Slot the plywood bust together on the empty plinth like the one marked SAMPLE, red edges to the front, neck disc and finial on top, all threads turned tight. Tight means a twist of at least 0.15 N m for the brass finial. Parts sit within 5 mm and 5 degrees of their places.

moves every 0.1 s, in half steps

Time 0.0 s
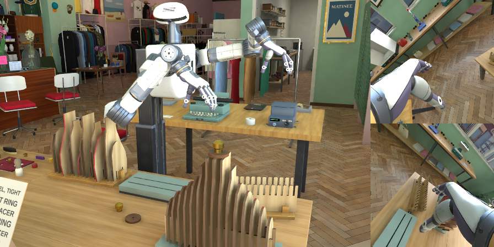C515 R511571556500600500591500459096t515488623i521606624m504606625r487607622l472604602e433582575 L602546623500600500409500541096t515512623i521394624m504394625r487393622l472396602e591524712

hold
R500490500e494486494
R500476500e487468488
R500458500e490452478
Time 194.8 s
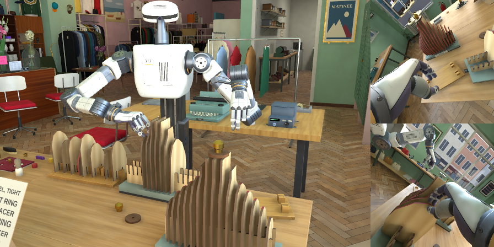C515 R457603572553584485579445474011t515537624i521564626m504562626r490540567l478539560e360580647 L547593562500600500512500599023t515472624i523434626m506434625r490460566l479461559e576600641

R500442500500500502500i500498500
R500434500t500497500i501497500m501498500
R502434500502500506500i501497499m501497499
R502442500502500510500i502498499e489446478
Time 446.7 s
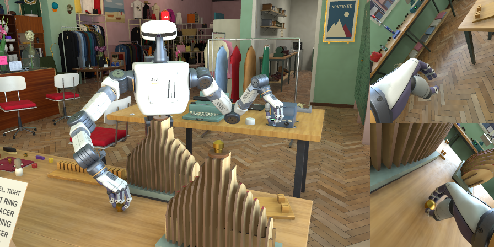C515 R433659529500600500599500483025t516530625i522571627m504569627r490541566l478539560e381601605 L612615662500600500436500577023t515472624i523434626m506434625r490460566l478461560e571622734

Rt501511497i500494500
Rt500513497i500493500m500491498
Rt500515496m501491498
Rt499516496
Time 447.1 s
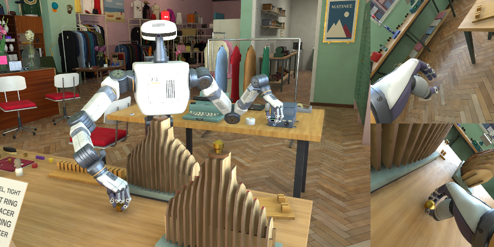C515 R433659529500600500599500483022t517531625i522570628m503566627r490541566l478539560e381600605 L612615662500600500436500577023t515472624i523434626m506434625r490460566l478461560e571622734

Rt499517495
hold
hold
R500492500
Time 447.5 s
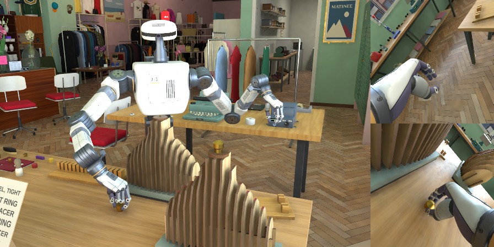C515 R433659529500600500599500483022t516531625i522570628m504567628r490541566l478539560e381600605 L612615662500600500436500577023t515472624i523434626m506434625r490460566l478461560e571622734

R500480500e490486496
R502458500
R504440502
R510422506
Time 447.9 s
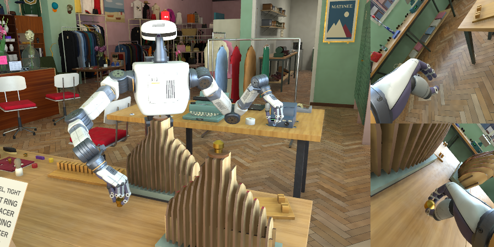C515 R434652529500600500599500483022t516531625i522570628m504567628r490541566l478539560e379597605 L612615662500600500436500577023t515472624i523434626m506434625r490460566l478461560e571622734

R516414512
R522404516
R528404522
R532400524
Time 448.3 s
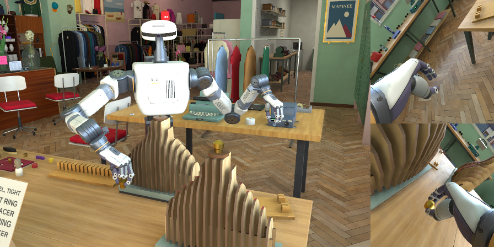C515 R438634532500600499599500483022t516531625i522570628m504567628r490541566l478539560e375592604 L612615662500600500436500577023t515472624i523434626m506434625r490460566l478461560e571622734

R534402524e492462490
R534400524e496458488
R534400524e502460486
R534400526e508462484
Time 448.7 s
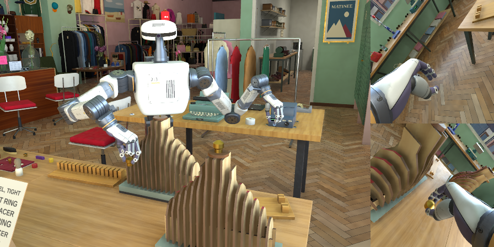C515 R445614537500600499599500483022t516531625i522570628m504567628r490541566l478539560e374584602 L612614662500600500436500577023t515472624i523434626m506434625r490460566l478461560e571622734

R534402526e512460482
R536400526
R536402526
R536402526
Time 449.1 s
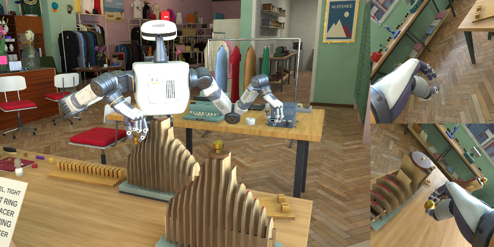C515 R452594543500600499599500483022t516531625i522570628m504567628r490541566l478539560e376576599 L612615662500600500436500577023t515472624i523434626m506434625r490460566l478461560e571622734

R536406528
R538412530
R540422532
R540436536
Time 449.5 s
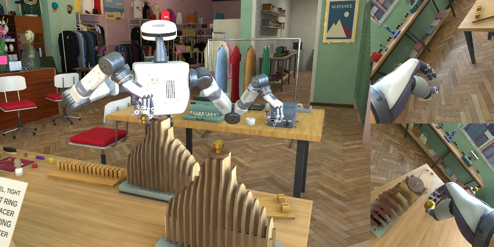C515 R459576549500600500599500483022t516531625i522570628m504567628r490541566l478539560e382568596 L612615662500600500436500577023t515472624i523434626m506434625r490460566l478461560e571622734

R542450542
R542468544e514480494
R542484546e510486496
R534500540502500500500
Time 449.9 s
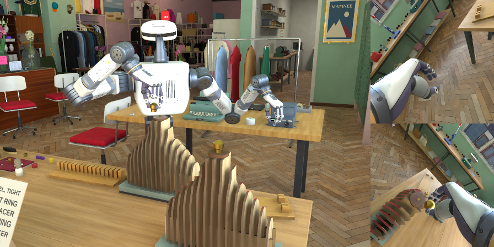C515 R467569557500600500599500483022t516531625i522570628m504567628r490541566l478539560e385564594 L612615662500600500436500577023t515472624i523434626m506434625r490460566l478461560e571622734

R528510534
R518516522
R510514512
R502508504
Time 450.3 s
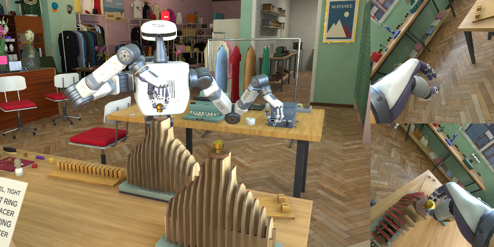C515 R472571562500600500599500483022t516531625i522570628m504567628r490541566l478539560e385565594 L612615662500600500436500577023t515472624i523434626m506434625r490460566l478461560e571622734

hold
R500500500
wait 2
R500502500
R500506500
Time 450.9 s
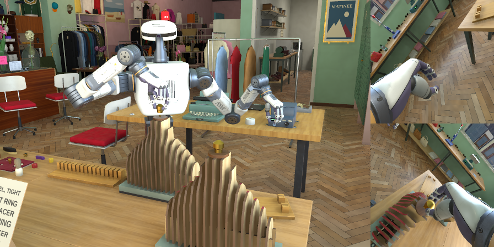C515 R472572562500600500599500483022t516531625i522570628m504567628r490541566l478539560e385566594 L612615662500600500436500577023t515472624i523434626m506434625r490460566l478461560e571622734

R502510502
R502512502
R502510500
R500508500
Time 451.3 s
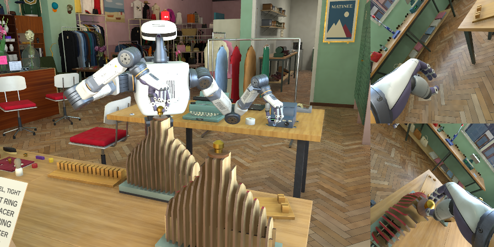C515 R472574563500600500599500483022t516531625i522570628m504567628r490541566l478539560e385567594 L612615662500600500436500577023t515472624i523434626m506434625r490460566l478461560e571622734

R500506500
hold
R500502500
R500504500
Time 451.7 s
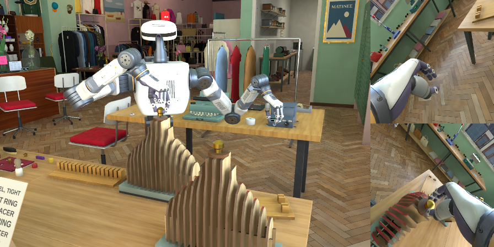C515 R472575563500600500599500483022t516531625i522570628m504567628r490541566l478539560e385568594 L612615662500600500436500577023t515472624i523434626m506434625r490460566l478461560e571622734

hold
R500504500
hold
R500504500
R500500500
hold
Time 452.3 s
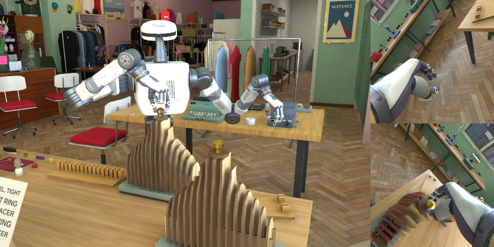C515 R472575563500600500599500483022t516531625i522570628m504567628r490541566l478539560e385568595 L612615662500600500436500577023t515472624i523434626m506434625r490460566l478461560e571622734

hold
hold
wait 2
R500500502500524500500
R500500502500550502500
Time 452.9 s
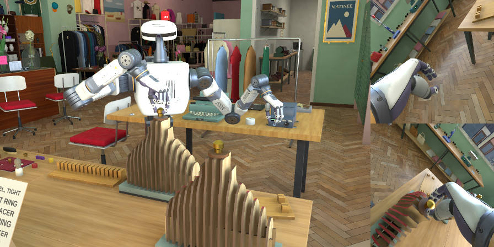C515 R472575563500600500596500473022t516531625i522570628m504567628r490541566l478539560e384568595 L612615661500600500436500577023t515472624i523434626m506434625r490460566l478461560e571622734

R498500504500578502500
R498500506500598502500
R500500506500608500500
R502500504500610500500
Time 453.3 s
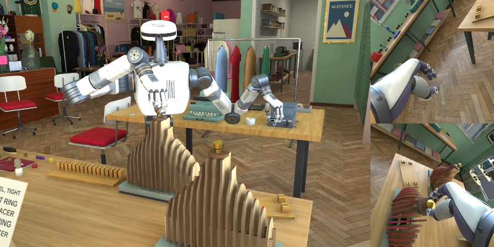C515 R472575564500600500559500419022t515531625i522570628m504567628r490541566l478539560e382564595 L612614662500600500436500577023t515472624i523434626m506434625r490460566l478461560e571622734

R504500504500610500500e552456484
R506500504500612502500e562426486
R506500504502612502500e566390496
R504502502502612502500e576374506
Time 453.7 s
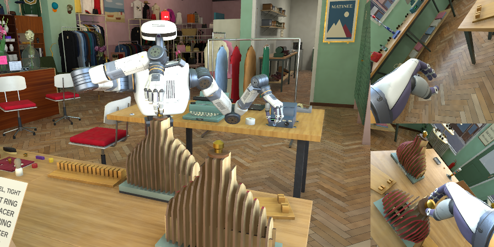C515 R473575564501600500486500401022t515531625i522570628m504567628r490541566l478539560e393550593 L612614662501600500436500577023t515472624i523434626m506434625r490460566l478461560e571622734

R504502502502612502500e582376518
R504502502502612502500e594386526
R504502500502612502500e600398534
R504502500502612500500e602414540
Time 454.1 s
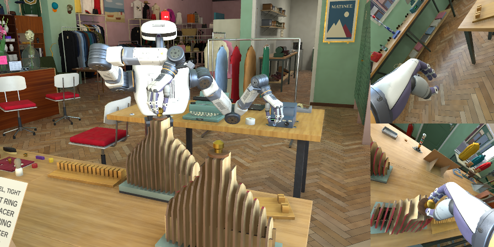C515 R473575564500600500421500439022t515531625i522570628m504567628r490541566l478539560e410527598 L612614662501600500436500577023t515472624i523434626m506434625r490460566l478461560e571622734

R504502500502614500500e606430544
R504500498500610500500e596460536
R504500496500592500500e576488520
R504502496500570498500e552498514
